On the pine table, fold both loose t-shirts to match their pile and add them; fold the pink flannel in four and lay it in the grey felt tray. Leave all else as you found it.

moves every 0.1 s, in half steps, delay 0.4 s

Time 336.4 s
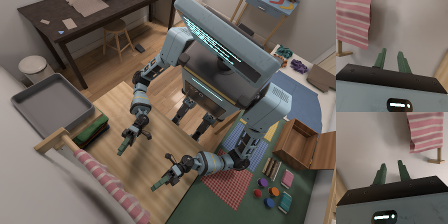C561 R466681290462464415524407529032e482701412 L508684253423464447475593472032e626705291

R483462478476502521500 L483464475479496521500
R481464479477502520500 L483466475480496520500
R484466479479500519500 L485468477480498520500
R487468482481500515500 L487470480482498519500
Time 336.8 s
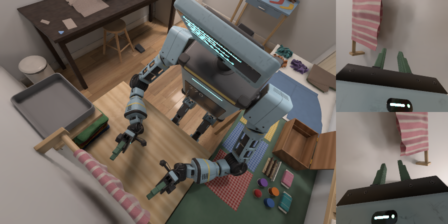C561 R462673284468443424538419544032e478696401 L505676247432443454461581456032e616700284

R488472484482502513500 L488474484485498517500
R488478487486502511500 L491478484488498514500
R490482490489500508500 L492484489490498510500
R496490495494500505500 L495492494
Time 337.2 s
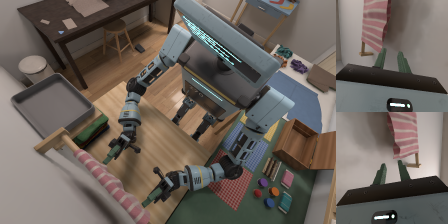C561 R459665280477427435549434557032e477691390 L502669242443426463451566443032e605694280

hold
L502500499500500500500
hold
R499498498 L500498500
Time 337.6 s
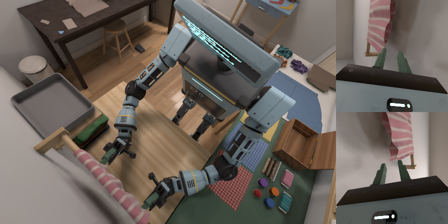C561 R457660277483420443554444563032e477688383 L500665239451418470446556437032e597690279

R504490495 L507490500
R511478492 L513480498
R514470489501500502500 L518472497
R511468492 L514468499
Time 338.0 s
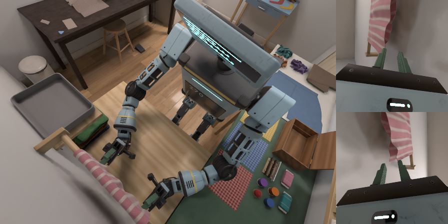C561 R457660277483419443554444563032e477688383 L500664239451418470446556437032e597690279

R505466496 L509466498
R503464498 L502464499
R500462500 L500462500
R500464500 L500464500
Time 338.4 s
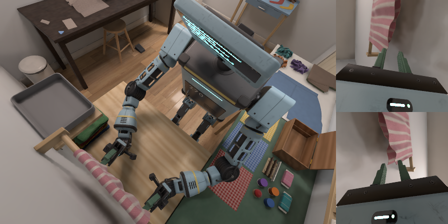C561 R459656275483420443554444563032e476687382 L503660239451418470446556437032e602690277

R500470500 L500468500
R500476500 L500476500
R500486500 L500486500
hold
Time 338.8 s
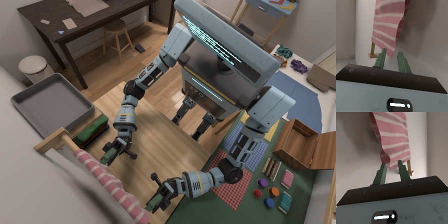C561 R460648275483420443554444563032e475685383 L503652239451418470446556437032e604689275

hold
hold
hold
hold
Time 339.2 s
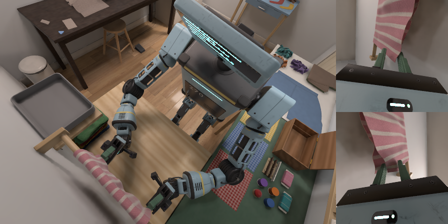C561 R460643275483420443554444562032e474685383 L503647239451418470446556437032e605688275

hold
R500510500 L499500498500500500495
R499520498 L498502497500500500489
R499522498 L498502497
R498518497 L496502495500500500495
R496510495 L495502496
R492502493 L494502495500500500494
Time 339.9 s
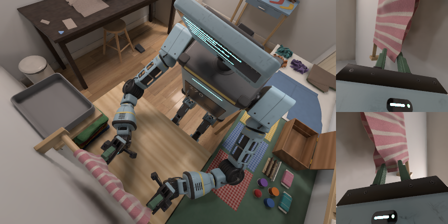C561 R460646275483420443554444563032e474685383 L503648238451418470446556437021e604688274

R491494492 L495504494
R493494490 L495504494500500500497
R495492494 L495504496
R498490497 L495502496500500500495
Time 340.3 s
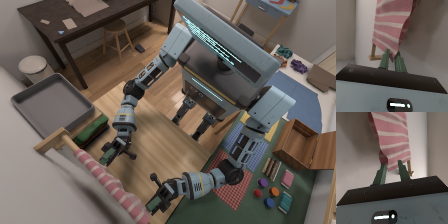C561 R459648274483420443554444563032e475685381 L502648237451418470446556437010e603688274

R498488501
R500488500 L499500498
R500488500
R500490500
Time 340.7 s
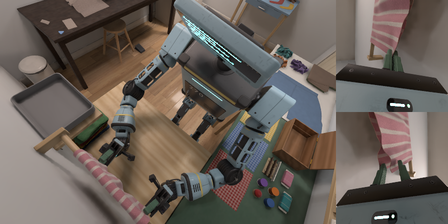C561 R458646272483420443554444563032e475683380 L501649236451418470446556437002e601687274

hold
hold
hold
hold
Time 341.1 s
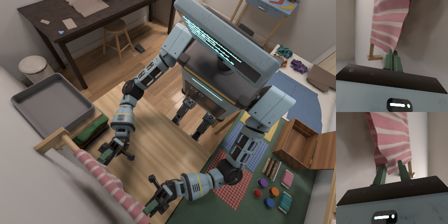C561 R458644272483420443554444563032e474683380 L501649236451418470446556437002e601687274

R499500498500500500494
R499502498500500500489
R499504498
R499504498500500500494
R499504498
R499504498500500500495
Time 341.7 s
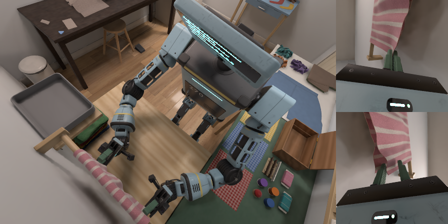C561 R457644272483420443554444563021e474683380 L501649236451418470446556437002e601687274

R499506498
R499504498500500500497
R499504498
hold
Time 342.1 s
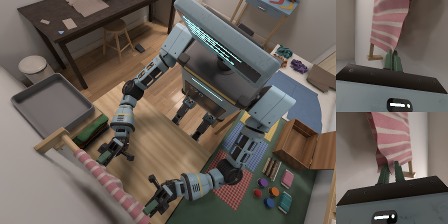C561 R457645272483420443554444562010e474683380 L501649236451418470446556437002e601687274

R500502500
R500502500500500500495
hold
hold
